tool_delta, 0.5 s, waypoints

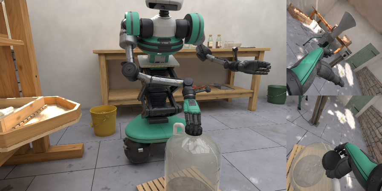R 248 348 762, 0 100 0, -2 0 -100, 82, tips 18 5 123, 21 102 125, 4 102 125, -13 97 122, -27 95 107. L 554 59 840, -47 4 -88, -88 5 47, 96, tips 15 12 123, 21 -106 124, 4 -106 125, -13 -107 122, -28 -104 102. Camera 792, 0 24 97, 100 2 0

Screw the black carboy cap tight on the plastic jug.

R462514442492498487514t497483499i500503499m500504500r500509499l499508496 L499500500
